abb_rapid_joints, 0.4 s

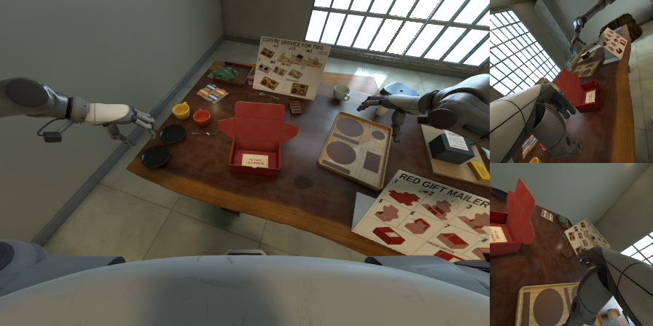R joints 10 81 -16 117 69 -50 13, 576 -465 300, 7 -2 -100, 92 39 6, 104, tips 6 -30 123, 25 131 122, 6 131 123, -11 132 119. L joints 45 98 -56 128 122 -33 -42, 493 329 323, 7 -16 -99, -42 89 -17, 49, tips 13 -18 134, 25 -83 136, 7 -83 135, -12 -84 131. Torso joints 820. Base. Head 0 57. Camera 124 0 755, 54 0 -84, 0 -100 0
T_ROB_R: MoveAbsJ [10.3,81.2,-15.5,117.2,69.3,-49.7,12.6], vmax, fine, tool0;
T_ROB_R: g_MoveTo 103.7;
T_ROB_R: Set_thumb [6.4,-30.2,123.4];
T_ROB_R: Set_index [24.9,130.9,122.4];
T_ROB_R: Set_middle [6.1,130.9,122.8];
T_ROB_R: Set_ring [-11.3,132.1,119.3];
T_ROB_L: MoveAbsJ [45.4,98.3,-55.9,127.6,121.9,-32.9,-41.8], vmax, fine, tool0;
T_ROB_L: g_MoveTo 48.6;
T_ROB_L: Set_thumb [13.3,-18.3,133.8];
T_ROB_L: Set_index [25.2,-83.1,135.5];
T_ROB_L: Set_middle [6.8,-83.2,135.1];
T_ROB_L: Set_ring [-11.7,-83.6,131.4];
Set_torso [819.6];
Set_base [0.0,0.0,0.0];
Set_head [0.0,57.2];

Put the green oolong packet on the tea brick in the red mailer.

T_ROB_R: MoveAbsJ [4.6,86.1,-9.5,110.7,69.9,-49.8,21.5], vmax, fine, tool0;
T_ROB_R: Set_thumb [6.4,-30.9,122.9];
T_ROB_R: Set_index [24.8,131.4,122.1];
T_ROB_R: Set_middle [6.0,130.7,122.9];
T_ROB_L: MoveAbsJ [45.4,98.2,-55.9,127.6,121.8,-33.0,-41.7], vmax, fine, tool0;
T_ROB_L: Set_thumb [13.1,-18.6,134.0];
T_ROB_L: Set_index [25.2,-83.3,135.6];
T_ROB_L: Set_ring [-11.6,-83.7,131.4];
Set_base [0.0,0.1,0.0];
Set_head [0.1,57.1];
